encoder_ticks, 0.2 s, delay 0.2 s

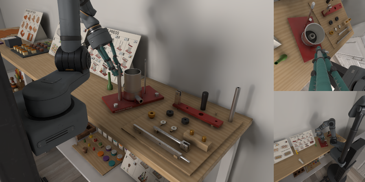R joints -26 -17 5 132 -50 72 30, 421 93 161, 14 -48 -87, 17 -85 50, 20. Torso joints 765. Base. Camera -152 -612 546, 62 62 -47, 71 -71 0
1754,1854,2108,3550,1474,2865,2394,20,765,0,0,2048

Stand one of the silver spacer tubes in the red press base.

1757,1854,2108,3550,1480,2862,2388,33,765,0,0,2048
